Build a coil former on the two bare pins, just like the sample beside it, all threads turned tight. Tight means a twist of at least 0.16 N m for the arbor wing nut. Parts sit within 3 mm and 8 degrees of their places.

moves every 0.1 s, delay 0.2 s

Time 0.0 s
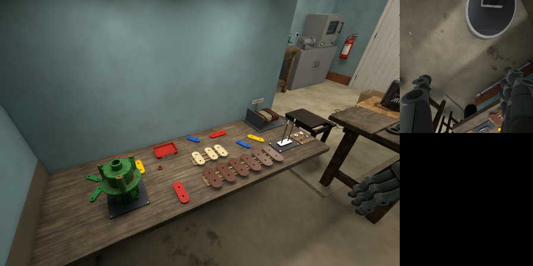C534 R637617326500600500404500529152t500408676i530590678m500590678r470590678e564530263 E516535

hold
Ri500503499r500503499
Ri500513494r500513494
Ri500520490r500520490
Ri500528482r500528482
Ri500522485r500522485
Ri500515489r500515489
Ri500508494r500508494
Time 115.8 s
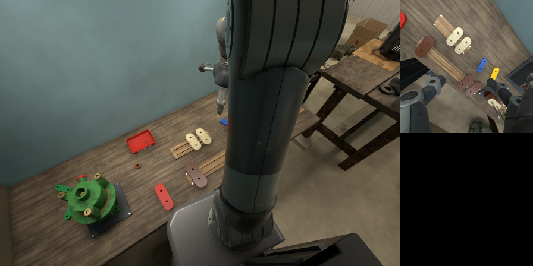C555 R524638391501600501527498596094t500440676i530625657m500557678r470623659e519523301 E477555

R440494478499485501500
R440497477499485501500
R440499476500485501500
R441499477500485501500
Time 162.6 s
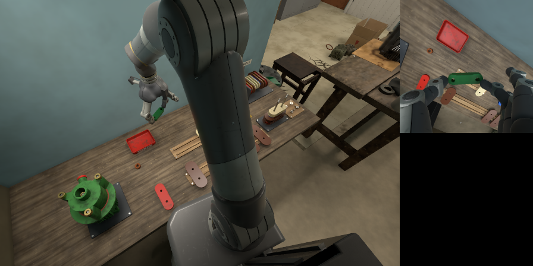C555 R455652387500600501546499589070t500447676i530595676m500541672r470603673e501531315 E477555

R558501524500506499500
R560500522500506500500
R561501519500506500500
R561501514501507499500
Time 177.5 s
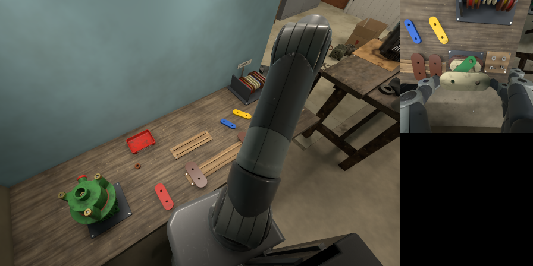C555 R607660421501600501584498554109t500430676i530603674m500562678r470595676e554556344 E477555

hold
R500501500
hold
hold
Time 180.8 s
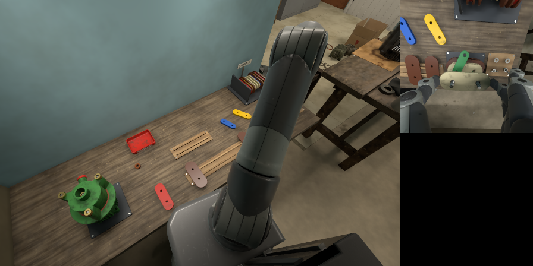C555 R606666422501600501584498554109t500430676i530602674m500562678r470595676e554558346 E477555

R491483497499504500500
R480486494499509500500
R466491490500515500500
R456497486500520500500
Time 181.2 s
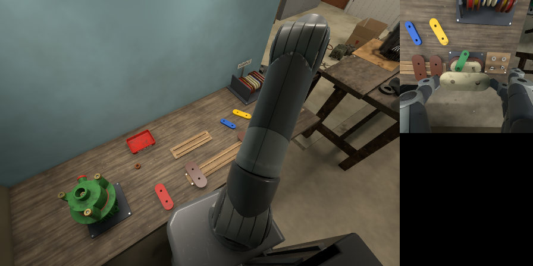C555 R605658421501600501585498552109t500430676i530602674m500562678r470595676e551555344 E477555

R452499484500521500500
R451500484499521500500
R451500485499522500500
R451500485499522500500e474484484
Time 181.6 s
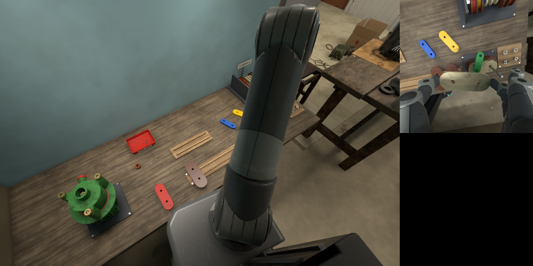C555 R587656416502600501596498527109t500430676i530602674m500562678r470595676e539545339 E477555

R451499484500522500500
R451500484500522500500
R452504485499521501500
R453510486499521501500
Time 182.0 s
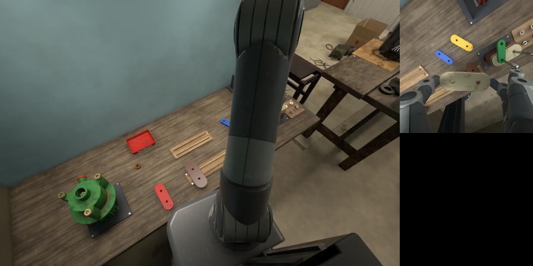C555 R568656410502600500600498497109t500430676i530602674m500562678r470595676e527538331 E477555

R456517487500520500500
R458524487500518500500
R461530487499517500500
R463534488499516500500
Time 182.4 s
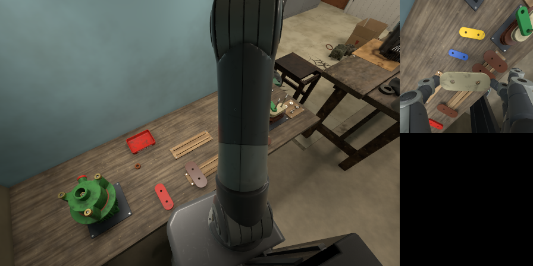C555 R546659404502600500593498464109t500430676i530602674m500562678r470595676e516535327 E477555

R464535489500516500500
R465534489501516500500
R465535489500515501500
R466535489500515501500
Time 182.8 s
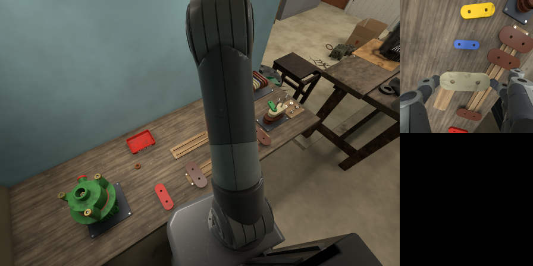C555 R527675398502600498579498438109t500430676i530602674m500562678r470595676e506538330 E477555

R468533490500515500500
R470530490500513500500
R478526493501509500500
R488522496501505500500e494511508
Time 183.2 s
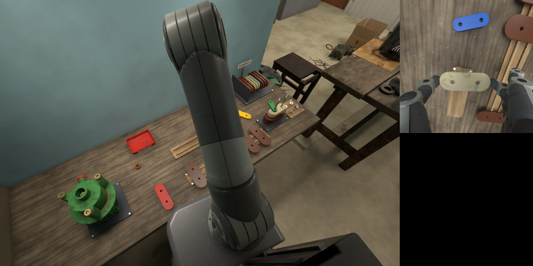C555 R512691393501600498562498421109t500430676i530602674m500562678r470595676e496545334 E477555

R495517498
R499512499
R500509500
R500508500
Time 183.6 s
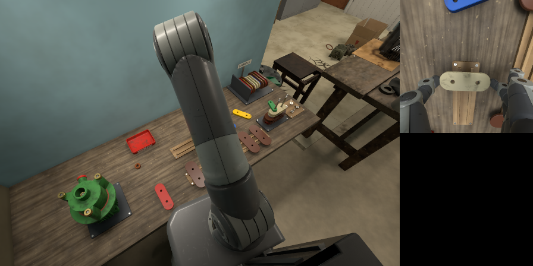C555 R505700391501600498554498416109t500430676i530602674m500562678r470595676e492550338 E477555

R500505500
hold
hold
R500500500500501500500
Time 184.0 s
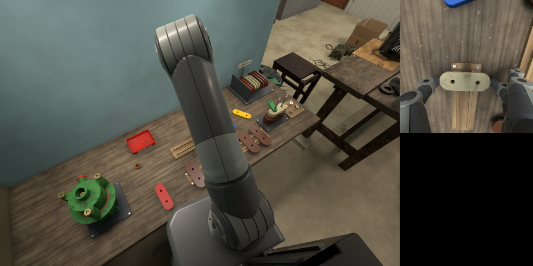C555 R505705391501600498554498416109t500430676i530602674m500562678r470595676e492552340 E477555

hold
Rt500505500i500503498m500492500
R500499500t500501500i500501500m500500501
R500497500t500498500m500502500
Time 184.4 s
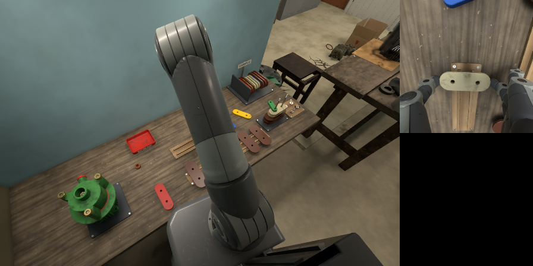C555 R505705391501600498553498415109t500430676i530602674m500562678r470595676e492552340 E477555

R500495500t500497501m500503500
R500492500t500496501m500502500
R500487500t500497501m500503500r500502499
R500487500t500496500i500511493m500509500r500516492
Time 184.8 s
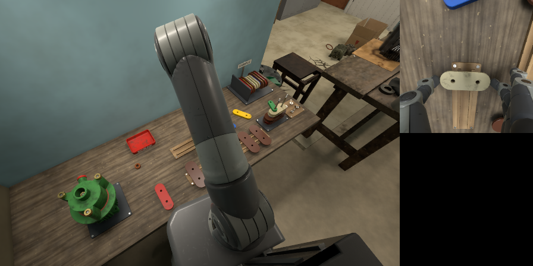C555 R505703391501600499553498416114t500428676i530603674m500565678r470595676e492552340 E477555

R501493500i500516489m500508500r500522487
Rt500499499i500515489r500521487
Ri500511492r500512491
Ri500508493r500509492
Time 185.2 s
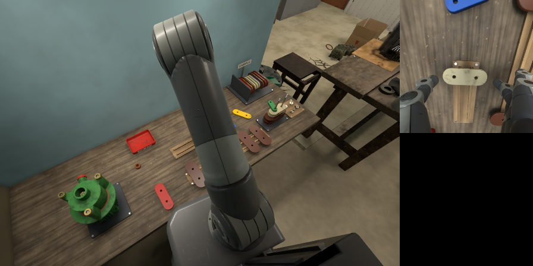C555 R505699391501600499553498416124t500424677i530611668m500572678r470609670e492549337 E477555

Ri500505496r500509493
Ri500505496r500505496
Rr500505496
Rr500503497
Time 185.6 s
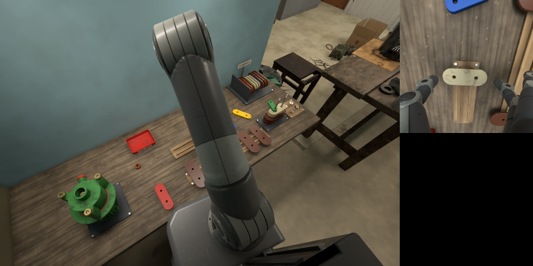C555 R505699391501600498553498415126t500424676i530623659m500574678r470621661e492549337 E477555

Rt500499500
Rr500502498
Rr500504496
R501497500t500504500m500497500r500503497
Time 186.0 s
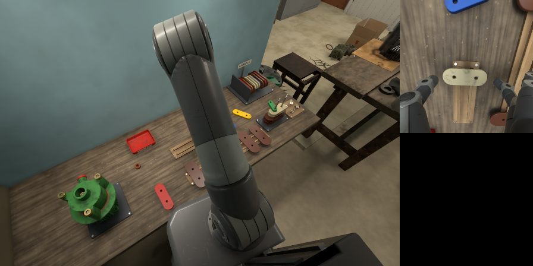C555 R505699391501600498553498415126t500424676i530623658m500574678r470622660e492549337 E477555

R504487501t500512500m500489500
R510476503500501500500t500512500
R526473510500503500500m500489500
R542476516499505500500t500506500m500496500
R552479520499507500500t500504500m500496500
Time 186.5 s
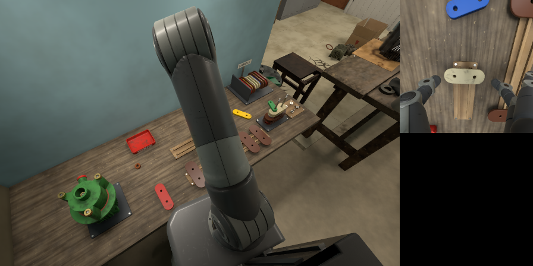C555 R508693392501600499553498415110t500432676i530623658m500566678r470621660e493546334 E477555

R555481520500507500500t500505500m500496500
R555482520500507500500t500501501i500500499m500489500r500503497e525501511
R555482520499507499500t500499500i500501498m500498500r500504496e525504512
R555482521499507499500t500501500m500496500e523506513
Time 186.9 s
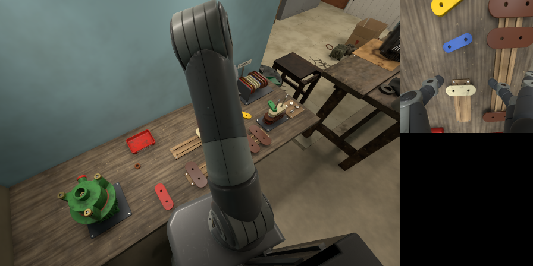C555 R529683400501600498545498411100t500437676i530623658m500560678r470621661e502544336 E477555

R555481520500507500500t500503500i500503497m500503500r500503497
R555481520500507500500i500503497
R555482520500507500500i500503497r500503497
R555482521500507499500i500503497r500503497
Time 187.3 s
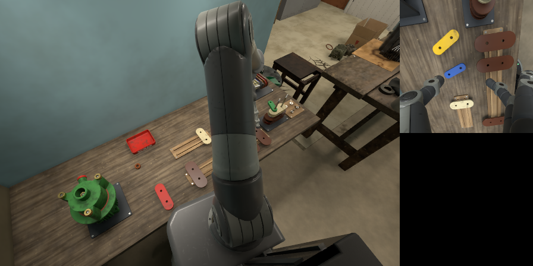C555 R554675408501600497535497406094t500438676i530619662m500555678r470620661e513547342 E477555

R554482520500507499500i500506494r500506494
R550483519500507500500
R545485517501506500500
R538488514501505500500
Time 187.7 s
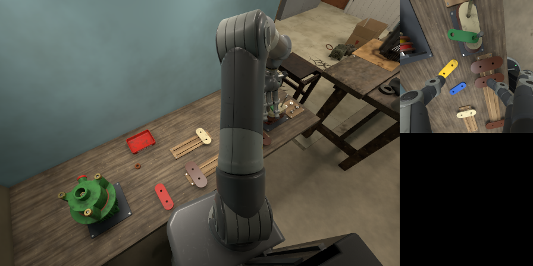C555 R578667417501600496524496403094t500440676i530617663m500557678r470618663e525554349 E477555

R530490511500504500500
R521493508
R513495505501501499500
R506497502501501499500
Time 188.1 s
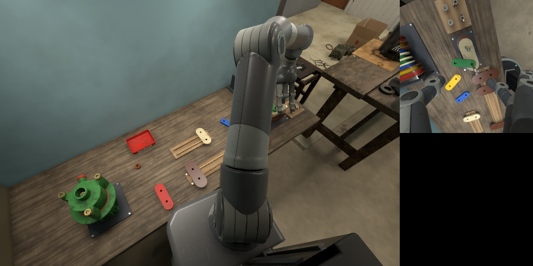C555 R594662423500600496517496402094t500440676i530619662m500557678r470619662e536562354 E477555

R502499500
hold
hold
hold
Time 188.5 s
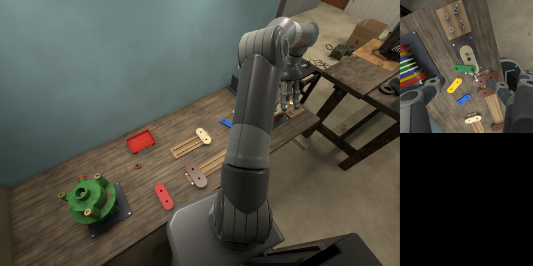C555 R599660425501600496515496401094t500440676i530619662m500557678r470619662e538563355 E477555

R500508500498500499500
R500518501497500498500
R499525502496499497500
R499526501496499496500
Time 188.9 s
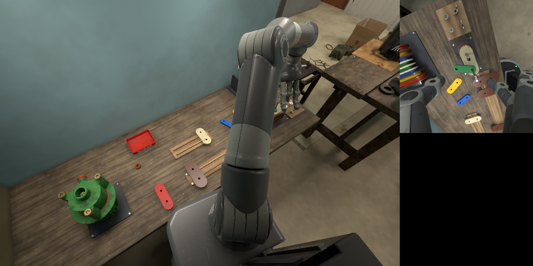C555 R599660425501600496515496401094t500440676i530619662m500557678r470619662e538564356 E477555

R499526501496500496500
R499525501497500497500
R500521500498499498500
R500517500
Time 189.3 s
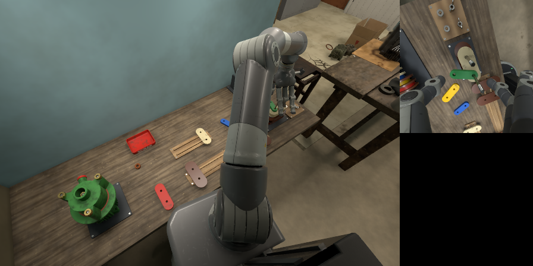C555 R599672425506599488515488402094t500440676i530619662m500557678r470619662e536572360 E477555

R500513500
R500511500
R500506500
hold
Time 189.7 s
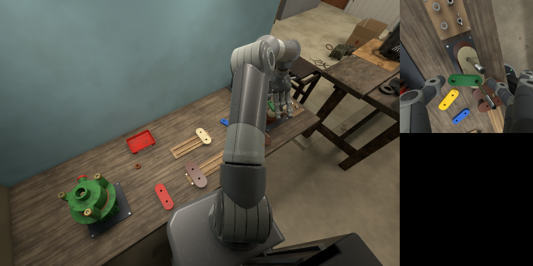C555 R599680425508599487515485402094t500440676i530619662m500557678r470619662e536577363 E477555

hold
Rt500504500m500496500
Rt500511499m500489498
Rm500489498
Rt500509498m500490495
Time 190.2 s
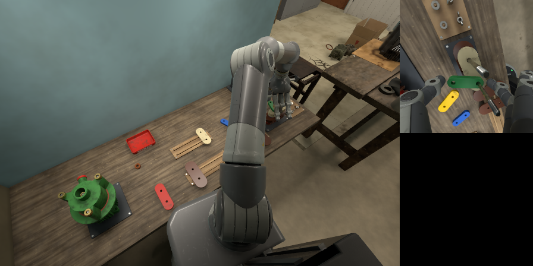C555 R599682425508599487515486402093t500440676i530619662m500557678r470619662e536578363 E477555

Rt500501500m500497501
Rt500504500i500505496m500492501r500504496
Rt500507500i500501499m500487501r500501499
Rt500509500i500496503m500484500r500496503
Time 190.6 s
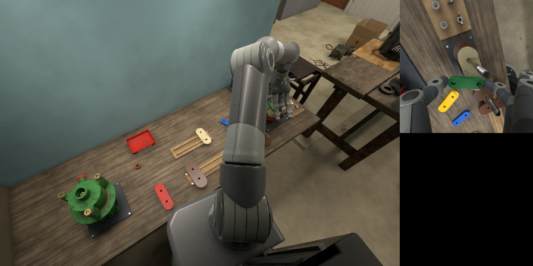C555 R599682425508599487515486402078t500448675i530619662m500549675r470619662e536577363 E477555

Ri500492506m500486499r500494504
Rt500510500i500493505m500485499r500494504
Ri500496503r500497502
Rm500485498
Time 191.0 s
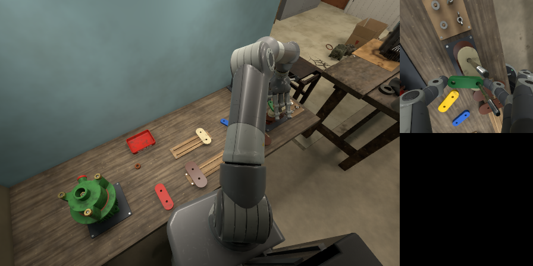C555 R599682425508599487515486402077t500447676i530615665m500548678r470614666e536577363 E477555

hold
Rt500510499i500501499r500503498
R500499499502500501500
R500499499503500502500
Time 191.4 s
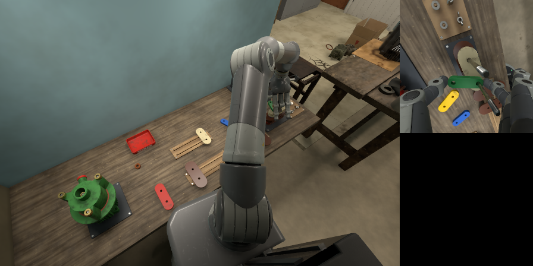C555 R599682425508599487515486402077t500448676i530609670m500548678r470605672e536577363 E477555

R501498499504500503500i500497502r500503498
R501499499504500503500i500495503
R500498499505500503500
R500496499504500503500i500498501
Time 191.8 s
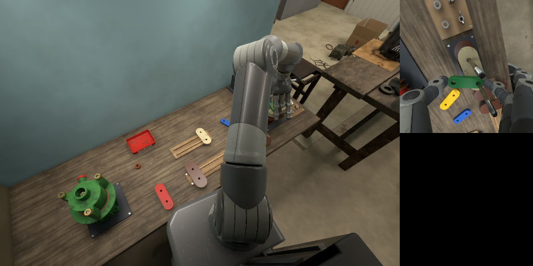C555 R600682425505600492516491402077t500448676i530607671m500548678r470605672e537575361 E477555

R500491499503500503500i500498501
R500485499
R500481500
R500480500i500498501
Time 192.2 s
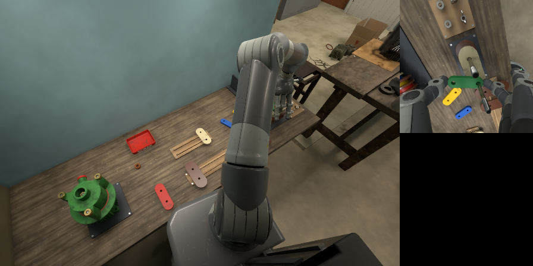C555 R599680425501600497516497401077t500448676i530603673m500548678r470605672e539571359 E477555

R500481500
R500481500
R500480500
R500480500i500498501
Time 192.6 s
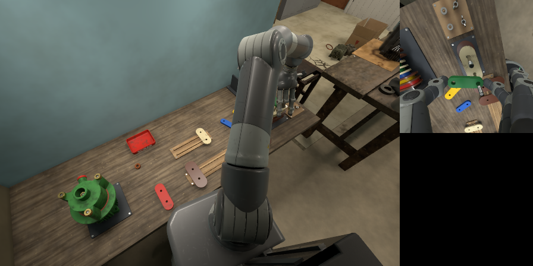C555 R599670424501600497516497401077t500448676i530601674m500548678r470605672e538567357 E477555

R500482500
R500481500e503492494
R500480500
R501481499500499500500
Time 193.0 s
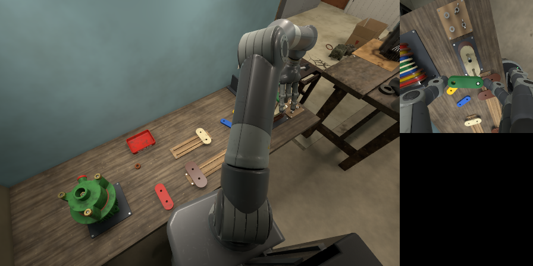C555 R599663425501600497516497401077t500448676i530600674m500548678r470605672e538564355 E477555

R501488498500490501500
R503495497500480500500
R506499495500475500500
R506500494500472500500
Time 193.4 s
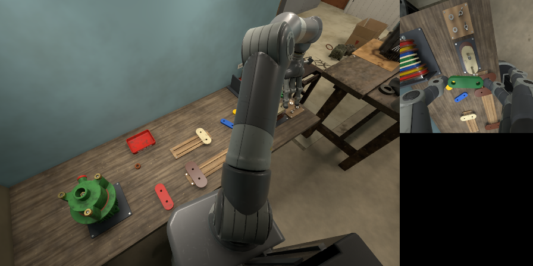C555 R600655424501600497527497404077t500448676i530600675m500548678r470605672e539560352 E477555

R506500495500471500500
R506500495500471500500
R506500495500471501500
R507499494500471500500
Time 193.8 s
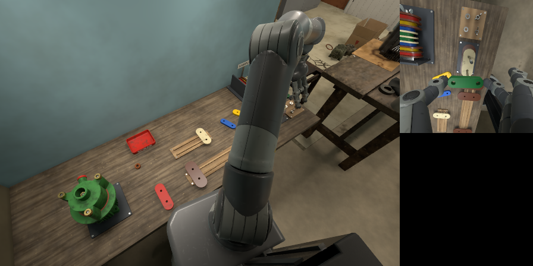C555 R602655422502600498561497421077t500448676i530600675m500548678r470605672e542557349 E477555

R506499494500471500500
R505500495500471500500
R506500495500471500500
R506500494500471500500
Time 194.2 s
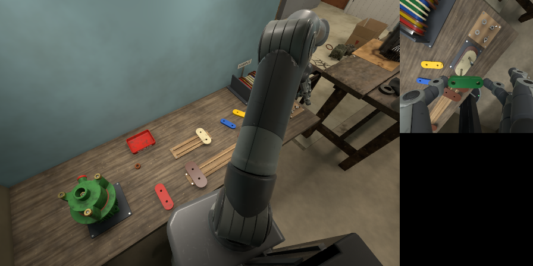C555 R605655419502600499592497461077t500448676i530600675m500548678r470605672e546555346 E477555

R506500495500472500500
R506500495500472500500
R506501495500472501500
R505501495500473500500
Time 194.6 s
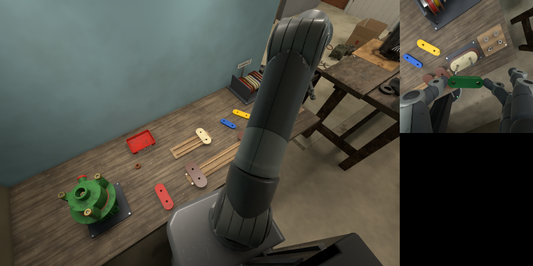C555 R608655417503600500600497500077t500448676i530600675m500548678r470605672e550553343 E477555

R504502496500476500500
R503501497500481500500
R503501497500487500500
R502500498500491500500
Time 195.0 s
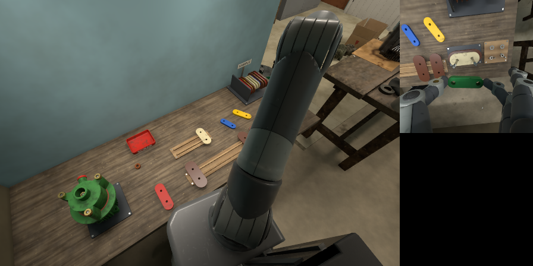C555 R610656415502600501590497543077t500448676i530600675m500548678r470605672e554552340 E477555

R501500499
R500500500500499500500
hold
hold
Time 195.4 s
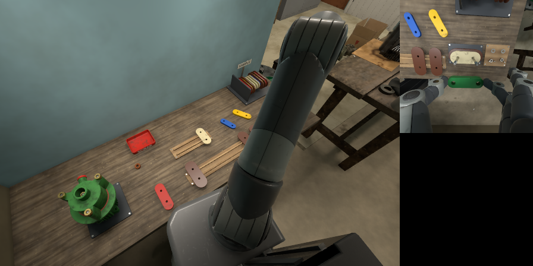C555 R611656414502600501585497553077t500448676i530600675m500548678r470605672e555551339 E477555

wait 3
R495501506
R491502513
R488504517
R489505516500500499500
R494506509
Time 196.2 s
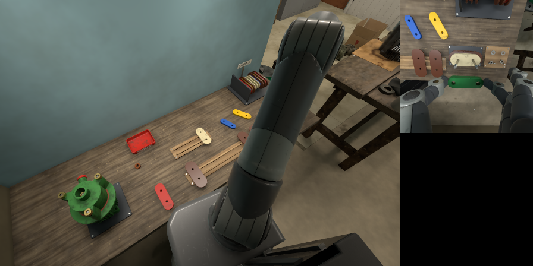C555 R609656417502600501585497553077t500448676i530600675m500548678r470605672e555553341 E477555

R497507503
R499507501
R500506500
R500504500
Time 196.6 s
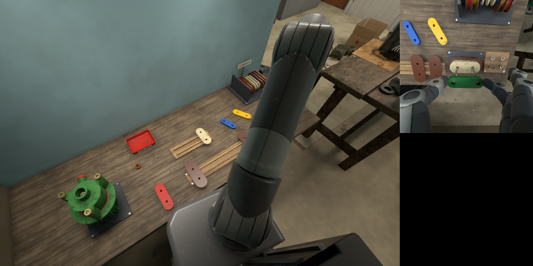C555 R606659422503600501585497553077t500448676i530600675m500548678r470605672e554555343 E477555

hold
hold
hold
hold
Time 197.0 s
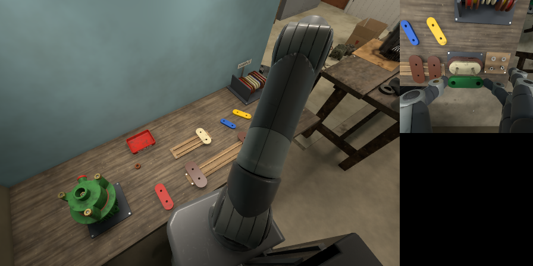C555 R606661422503600501585497553077t500448676i530600675m500548678r470605672e554556344 E477555

R500508500
R500518500
R500527500
R500530500
R500529499
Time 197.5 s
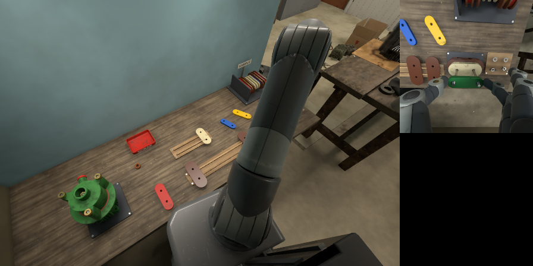C555 R606667422503600501585497553077t500448676i530600675m500548678r470606672e554557345 E477555

R500526499
R500519500
R499513500
R500506500501500500500
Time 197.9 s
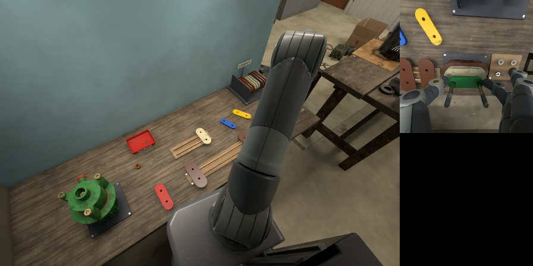C555 R606679422503600501585497553077t500448676i530600675m500548678r470606672e556562348 E477555

hold
hold
hold
Rt500505500m500492499r500501499
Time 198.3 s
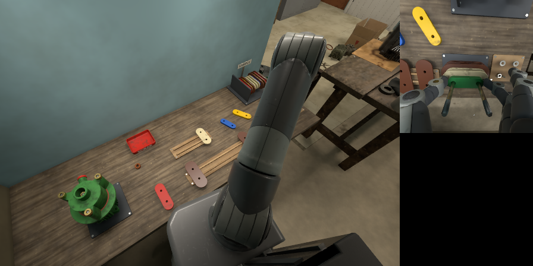C555 R606681422503600502585497553077t500448676i530600675m500548678r470606672e557564349 E477555

Rt500500501m500499500r500501500
R500494500t500498500m500501500
R500483500t500497500m500502500r500502499
R500467500499500500500t500496500m500504500
R500457500499500501500t500492500i500507496m500509500r500506496e500486489
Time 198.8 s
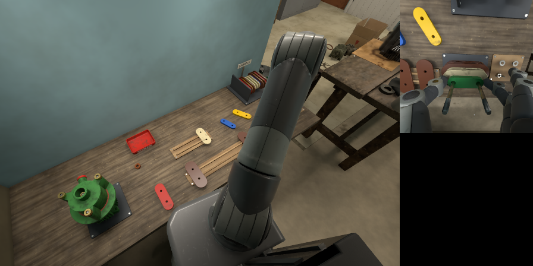C555 R606680422502600502585497553079t500446676i530600675m500549678r470605672e557563349 E477555

R500454500499500502500t500485500i500515491m500517500r500511492
R501456500499500502500t500483500i500515490m500521500r500509493
R500463500t500485500i500513491r500510493
R500471500r500510492
